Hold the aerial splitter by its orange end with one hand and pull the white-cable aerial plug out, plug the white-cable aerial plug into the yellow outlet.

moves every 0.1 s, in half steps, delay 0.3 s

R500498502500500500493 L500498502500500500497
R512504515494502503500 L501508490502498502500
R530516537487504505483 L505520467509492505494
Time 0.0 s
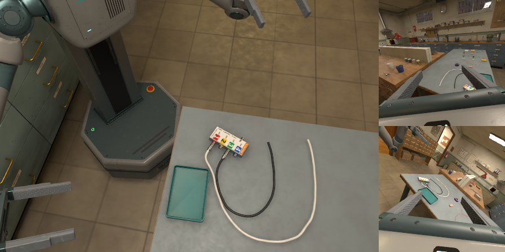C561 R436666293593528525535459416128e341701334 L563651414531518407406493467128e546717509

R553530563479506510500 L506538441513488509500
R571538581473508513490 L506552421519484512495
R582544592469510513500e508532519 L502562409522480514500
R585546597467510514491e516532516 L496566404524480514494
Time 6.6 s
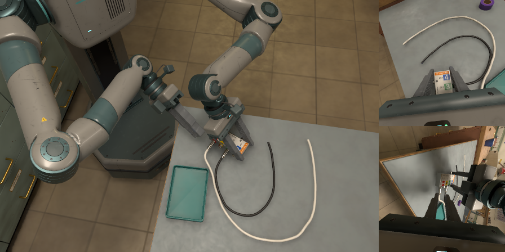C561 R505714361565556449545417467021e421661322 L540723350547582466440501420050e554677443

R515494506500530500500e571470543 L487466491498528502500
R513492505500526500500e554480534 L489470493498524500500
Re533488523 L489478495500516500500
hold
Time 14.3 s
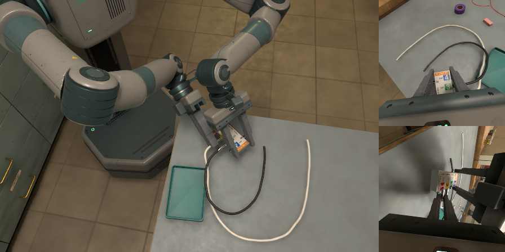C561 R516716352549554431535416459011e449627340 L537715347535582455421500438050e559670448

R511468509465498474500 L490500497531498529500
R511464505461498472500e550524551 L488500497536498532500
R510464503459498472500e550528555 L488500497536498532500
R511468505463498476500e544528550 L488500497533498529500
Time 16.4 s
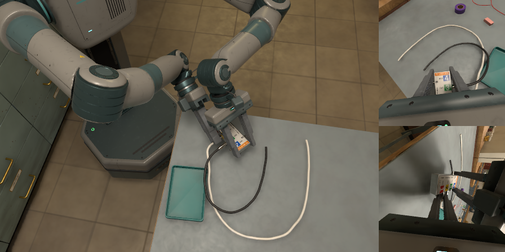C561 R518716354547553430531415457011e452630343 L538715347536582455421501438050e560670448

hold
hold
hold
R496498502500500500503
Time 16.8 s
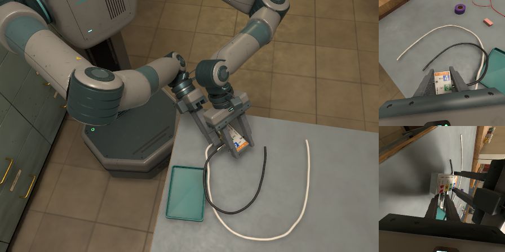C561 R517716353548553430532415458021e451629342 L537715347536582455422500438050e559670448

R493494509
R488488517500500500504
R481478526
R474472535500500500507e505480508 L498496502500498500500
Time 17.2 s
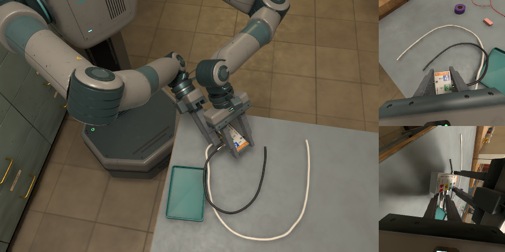C561 R517716353548553430532415458024e451629342 L537715347536582455422500438050e559670448

R468462542e507474511 L500502504500494500500
R465458546500500500506e510472517 L503510506500486502500
R465454548 L505520508502478502500
R467456546500500500505 L507526509502470504500
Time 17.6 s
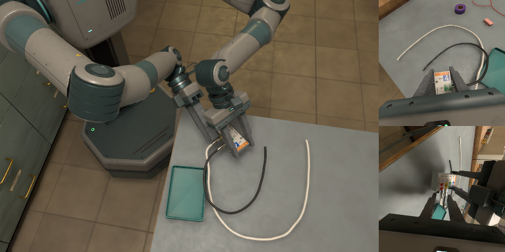C561 R514713358548553431532415458035e451628343 L537715347536582455422500438050e559670448

R468458542e511460523 L507528509504468502500
R472462537500500500503e516448536 L507528509502468502500
R475468533e514452533 L505524510502472502500
R479472528e509464523 L505520510502476502500
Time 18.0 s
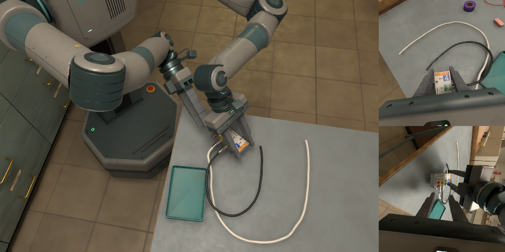C561 R508706365549553431532415458046e453623346 L539719348540583461431499428050e557672446

R482478522e506474519 L503514508502482502500
R488484515e506476517 L502510504500486502520
R491490509e503482514
L498502502500496500500
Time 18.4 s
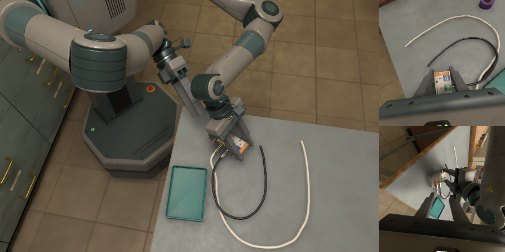C561 R504701371549553431532415458049e455615351 L540723349545584469443500418050e554675443

hold
L498496500500500500506
L498478500
L496456502500500500508e507462491
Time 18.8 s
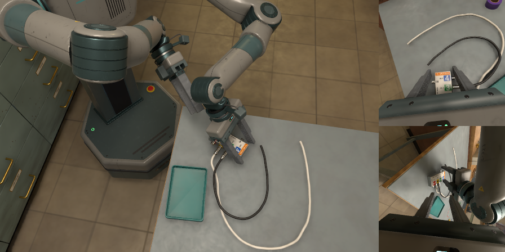C561 R503699372549553431532415458049e456612354 L540725350546584471447499415070e553676442

L492430505e513436489
L487414507500500500505e514410484
L485410510e513416489
L483416510e509420489
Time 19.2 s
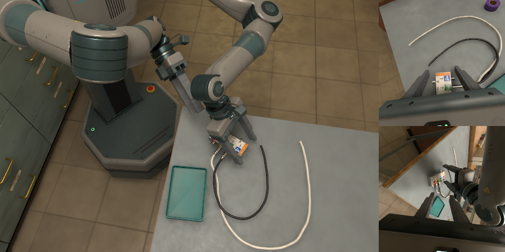C561 R503699372549553431532415458049e456612354 L540721350546584471447499415084e554674441

L485436510e505444493
L489452507
L492472505
hold
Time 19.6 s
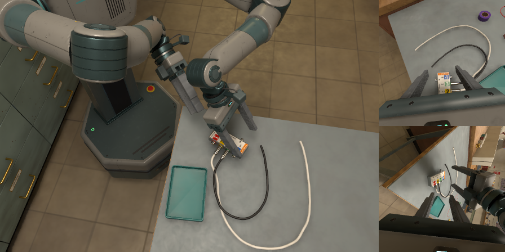C561 R503699372549553431532415458049e456612354 L538707351546584471447499415089e556661440

hold
hold
hold
hold
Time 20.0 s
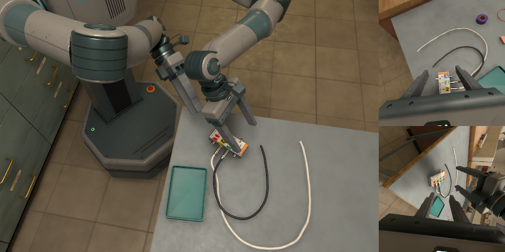C561 R503699372549553431532415458049e456612354 L537702352546584471447499415089e557655439

hold
hold
hold
hold
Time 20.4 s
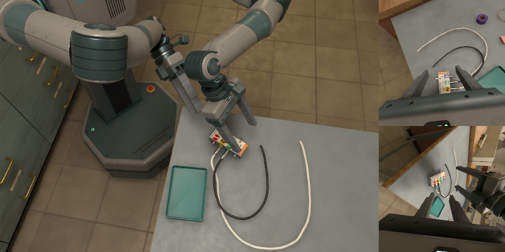C561 R503699372549553431532415458049e456612354 L537702352546584471447499415089e557655439

hold
hold
hold
hold
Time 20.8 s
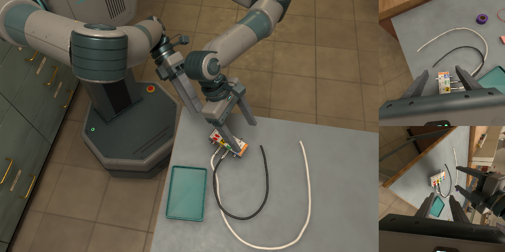C561 R503699372549553431532415458049e456612354 L537702352546584471447499415089e557655439

done
